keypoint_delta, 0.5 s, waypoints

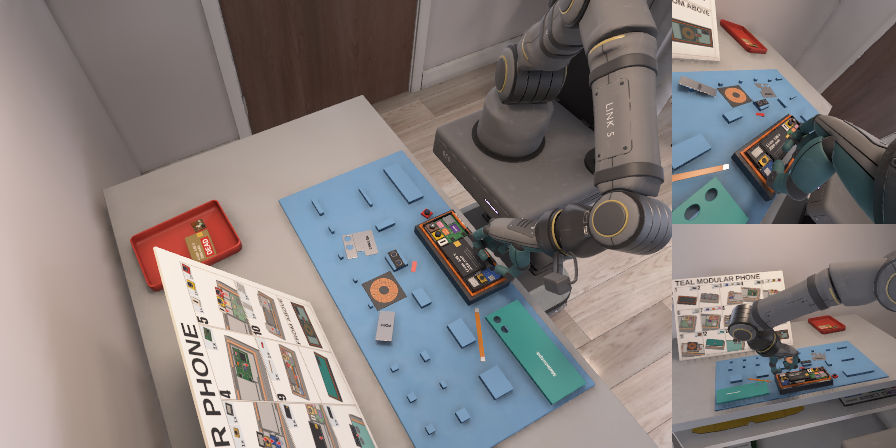R 202 613 360, -12 99 -9, -62 0 78, 8, tips 15 25 91, 15 54 92, 6 37 59. Base. Camera 1490, -3 81 59, 100 4 0

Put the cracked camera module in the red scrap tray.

R455480547535500506507500478t500500500i500499500m500500504 B500500500
